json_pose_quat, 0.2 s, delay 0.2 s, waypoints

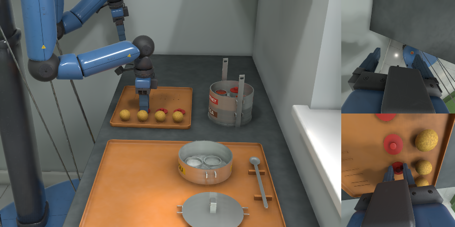R 362 -147 843, 0 0 -100, -18 -98 0, 28. L 303 356 967, 15 9 -99, 1 -100 -9, 94. Base. Camera 275 -1475 1494, 12 88 -45, 99 -13 0
{"right": {"position": [0.362, -0.147, 0.843], "rotation": [0.001, -0.996, 0.092, 0.002], "gripper": 0.028}, "left": {"position": [0.303, 0.356, 0.967], "rotation": [0.046, -0.996, 0.000, -0.073], "gripper": 0.094}, "base": [0.000, 0.000, 0.000]}

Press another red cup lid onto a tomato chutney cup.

{"right": {"position": [0.362, -0.147, 0.842], "rotation": [-0.001, -0.996, 0.092, 0.002], "gripper": 0.010}, "left": {"rotation": [0.047, -0.996, 0.001, -0.072]}, "base": [0.001, -0.001, 0.000]}
